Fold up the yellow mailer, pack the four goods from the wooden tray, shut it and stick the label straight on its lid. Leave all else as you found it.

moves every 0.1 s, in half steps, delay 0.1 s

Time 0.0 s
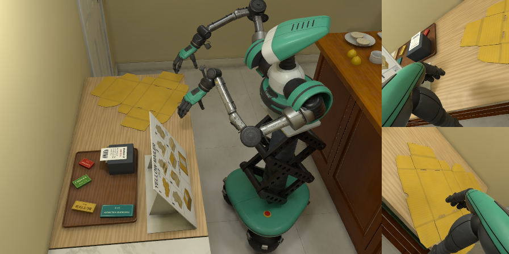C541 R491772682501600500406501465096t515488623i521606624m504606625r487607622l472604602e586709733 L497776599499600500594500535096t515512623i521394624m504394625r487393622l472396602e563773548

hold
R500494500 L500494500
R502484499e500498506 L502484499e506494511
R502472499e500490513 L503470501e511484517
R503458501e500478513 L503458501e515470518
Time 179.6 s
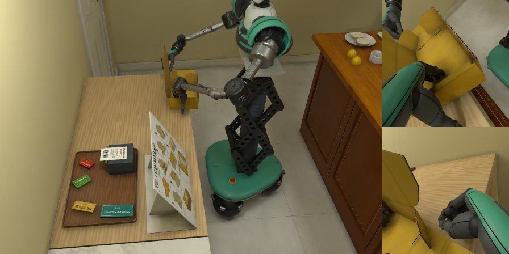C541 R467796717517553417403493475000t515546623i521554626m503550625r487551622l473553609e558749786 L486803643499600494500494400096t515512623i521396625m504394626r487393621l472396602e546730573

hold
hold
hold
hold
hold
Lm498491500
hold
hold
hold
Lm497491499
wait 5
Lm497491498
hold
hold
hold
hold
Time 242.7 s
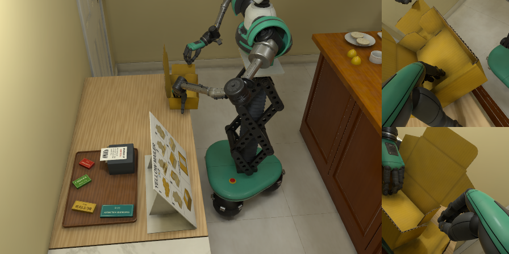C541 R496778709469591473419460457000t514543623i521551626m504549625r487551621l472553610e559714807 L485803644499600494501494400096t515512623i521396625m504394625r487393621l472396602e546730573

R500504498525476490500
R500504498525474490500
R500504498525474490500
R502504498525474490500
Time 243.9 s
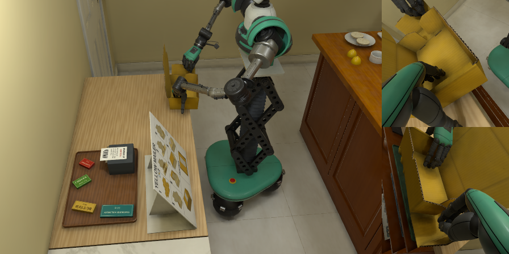C541 R498792709487599499437491423000t514543623i521551626m504549625r487551621l472553610e551720803 L485803644499600494501494400096t515512623i521396625m504394625r487393621l472396602e546730573

R481516472477502490500
R477504462473506487500
R480498456475510488500
R490498453481510488500e482524482
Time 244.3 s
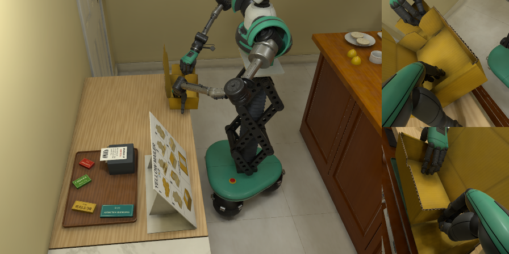C541 R494795703494598484434484426000t514543623i521551626m504549625r487551621l472553610e549724800 L485803644499600494501494400096t515512623i521396625m504394625r487393621l472396602e546730573

R500502452487504489500e478522480
R508502457497490492500
R514500461503474494500
R519502468504464496500
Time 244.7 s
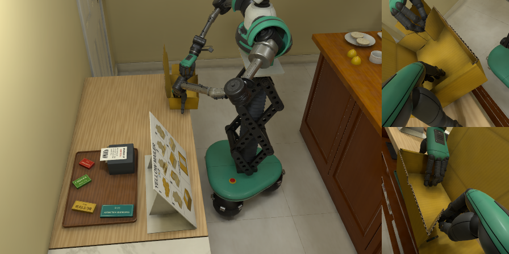C541 R496796693501597478435484426000t514543623i521551626m504549625r487551621l472553610e544728796 L485803644499600494501494400096t515512623i521396625m504393625r487393621l472396602e546730573

R523504472500462498500 Lm500503502
R526504478498464498500
R526502484498466498500
R517502490498478498500
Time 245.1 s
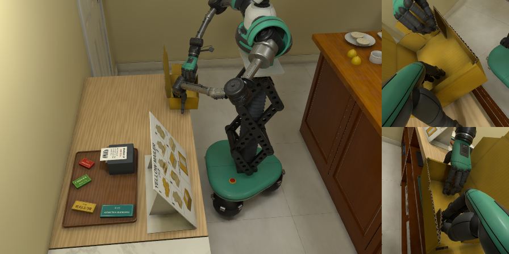C541 R501796688509597479456485411000t514543623i521551626m504549625r487551621l472553610e537727793 L485803644499600494501494400096t515512623i521396625m504394625r487393621l472396602e546730573

hold
R502500498
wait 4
Lm499502502
hold
hold
hold
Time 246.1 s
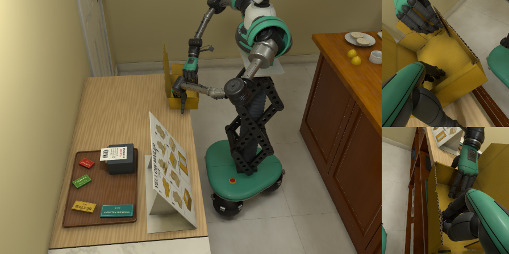C541 R502796687511597479462485409000t514543623i521551626m504549625r487551621l472553610e536726792 L485803644499600494501494400096t515512623i521396625m504393625r487393621l472396602e546730573

hold
hold
hold
hold
hold
hold
hold
Lm499502501
hold
hold
hold
hold
hold
hold
hold
hold
hold
hold
hold
hold
hold
hold
hold
hold
hold
hold
hold
hold
hold
hold
hold
hold
hold
hold
hold
hold
hold
Lm500501502
hold
hold
hold
hold
hold
Lm499502501
hold
hold
hold
hold
hold
hold
hold
hold
hold
hold
hold
hold
hold
hold
hold
hold
hold
Lm499502502
hold
hold
hold
hold
hold
hold
hold
hold
Lm499501501
hold
hold
hold
hold
hold
Lm499502501
hold
hold
hold
hold
hold
hold
Lm499502502
hold
hold
hold
hold
hold
hold
hold
hold
hold
hold
hold
hold
Lm500502502
hold
hold
hold
hold
hold
hold
hold
hold
Lm499501501
hold
hold
hold
hold
Lm499502501
hold
hold
hold
hold
hold
hold
hold
Lm499502502
hold
hold
hold
hold
hold
hold
hold
hold
hold
hold
hold
hold
hold
hold
hold
hold
hold
hold
hold
hold
hold
hold
hold
hold
hold
hold
hold
Lm500502501
hold
hold
Lm500502502
hold
hold
Lm499502502
hold
hold
hold
hold
hold
hold
hold
hold
hold
hold
Lm499502501
hold
hold
hold
hold
hold
hold
hold
hold
hold
hold
hold
hold
hold
hold
Lm499502502
hold
hold
hold
hold
hold
hold
hold
hold
hold
hold
hold
hold
hold
hold
hold
Lm500502501
hold
hold
hold
hold
hold
Lm499502502
hold
hold
hold
hold
hold
hold
hold
hold
hold
hold
hold
hold
hold
hold
hold
Lm499502501
hold
hold
hold
hold
hold
Lm499502502
hold
hold
hold
hold
hold
hold
hold
hold
hold
hold
hold
hold
hold
hold
hold
hold
hold
hold
hold
Lm500502501
hold
hold
hold
Lm499502502
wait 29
Lm499503502
hold
R498496500t503516493i499489495m500496498
R486474499t505528485i499482491m500492496
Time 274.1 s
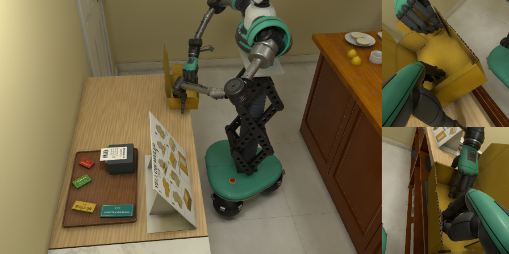C541 R502796687511597479462485409000t514543623i521551626m504549625r487551621l472553610e536726792 L485803644499600494501494400096t515512623i521396625m504394625r487393621l472396602e546730573

R476452500t506536478i498477488m501490494
R475442506t507535478
R481444510t506530482i498478489m500491495
R488452523494504503500i497478489m497491495
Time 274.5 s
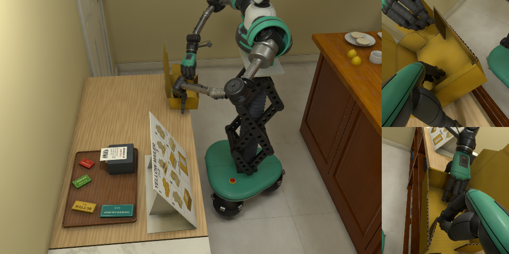C541 R499788687511597479462485409000t516546622i522552626m508549624r487551621l472553610e535723793 L486803644499600494501494400096t515512623i521396625m504394625r487393621l472396602e546730573

R493464535485508509500t505530482
R499478550477510512500t504520490i498485493m501496497r500502500l500502500
R501488556473512514500t502503499i499497498m501503500r500504500l500504500
R501494550475514512500t501490503i500505500m500508501r500506500l500505500 Lm500502501
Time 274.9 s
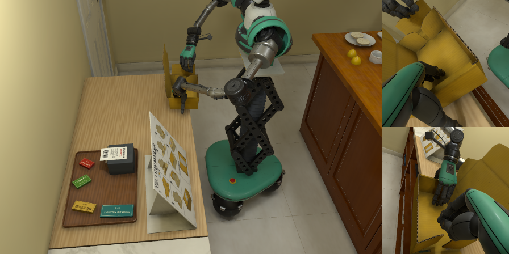C541 R498780694504595470459474413000t514548621i521551626m504548624r487551621l472553610e543717800 L485803644499600495501495400096t515512623i521396625m504394625r487393621l472396602e546730573

R500498540479512508500t501490503i500505500m500507501l500505500 Lm500502501
R499498534483510508500i500503500
R499500530485508507500t500494501i500502500m500503501r500502500l500503500
R500500524487506507500t500497500m500502500
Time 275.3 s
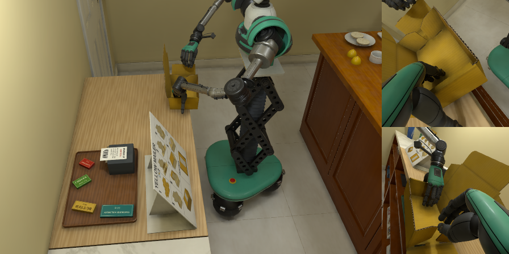C541 R498778703494589455454457422003t515538624i521557626m504556625r487557621l472559610e555712806 L485803644499600494501494400096t515512623i521396625m504394625r487393621l472396602e546730573

R498498520489504505500i500501500
R498498518491504505500e528506505
R498498518491504505500e532514503
R500500516489504505500e536520501
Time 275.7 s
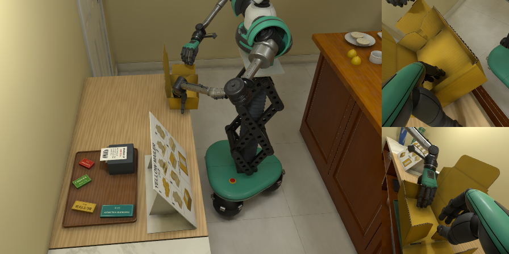C541 R497777707488585448454449427007t515535624i521558626m504558625r487558621l472561610e561713807 L485803644499600494501494400096t515512623i521396625m504393625r487393621l472396602e546730573

R500500518489506505500t500499500i500501500m500501500r500501500l500501500e542524500
R499498528487508507500e559534495
R500498538483510508500e577544491
R502498544479512510500t500498500i500502500m500502500r500502500l500502500e588554480
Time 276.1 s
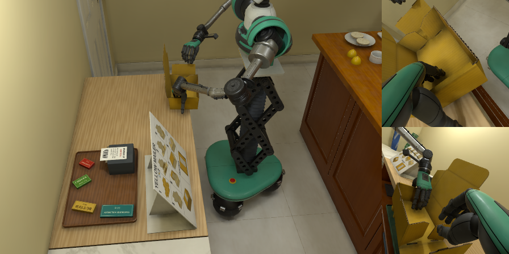C541 R498777711482580442453442434009t515535624i521559626m504559625r487559621l472561610e570718807 L485803644499600494501494400096t515512623i521396625m504393625r487393621l472396602e546730573

R504504547477514512500t500496500i500504500m500504500r500504500l500504500e600572463 Lm500503502
R506510547473516514500t500498500i500502500m500502500r500502500l500501500e606586440
R510520543470516515500t500494500i500506500m500506500r500506500l500506500e598594421
R513526535470516517500t500499500i500501500m500501500r500502500l500501500e583590405
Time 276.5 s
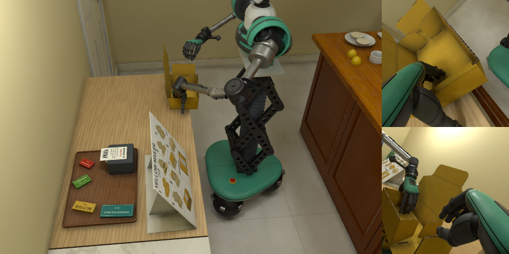C541 R498777720469566432453427450015t515532624i521562626m504562625r487562621l472564610e591732800 L485803644499600494501494400096t515512623i521396625m504394625r487393621l472396602e546731573

R513532531470516515500t500494500i500506500m500506500r500507500l500507500e564584398
R513530529468514515500t500499500i500501500m500501500r500501500l500501500e544574396
R512534521470514515500t500493500i500507500m500507500r500506500l500506499e526570392
R509538509470514517500t501499500i500501500m500501500r500501500l500500499e512564389
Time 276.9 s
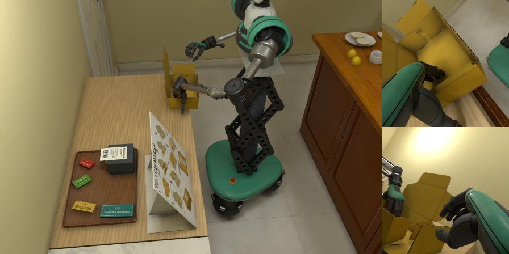C541 R501781728454545424459413473024t514527624i521566626m504566625r487567621l472569610e606750779 L485803644499600494501494400096t515512623i521396625m504394625r487393621l472396602e546730573

R508538499470516517500t501494500i500506500m500506500r500506500l500506500e496556395
R509540493470516515500t500499500i500501500m500501500r500501500l500501500e486542414
R507540491470514515500t500493500i500506500m500506500r500506500l500507500
R507540491470514517500t500499500i500501500m500501500r500501500l500501500
